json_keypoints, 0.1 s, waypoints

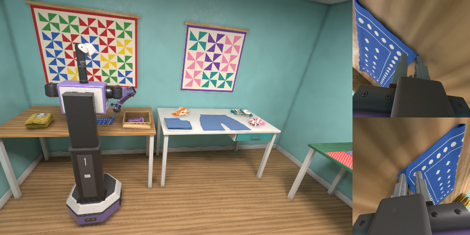R 501 -141 28, -37 40 -84, -84 24 49, 18. L 529 199 29, -36 -38 -85, 85 25 -47, 18. Base. Camera -1443 -432 881, 89 -22 -39, -20 -98 9
{"right": {"points": [545.4, -189.5, 128.8, 516.4, -145.9, 19.2, 484.7, -136.8, 37.8]}, "left": {"points": [572.5, 244.6, 131.1, 545.5, 203.8, 19.9, 513.3, 194.4, 37.6]}, "base": [0.0, 0.0, 0.000]}

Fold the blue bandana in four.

{"right": {"points": [556.7, -200.7, 144.5, 528.4, -157.7, 34.5, 496.6, -148.4, 52.8]}, "left": {"points": [571.8, 239.9, 152.7, 552.1, 209.3, 36.7, 518.1, 200.6, 51.0]}}
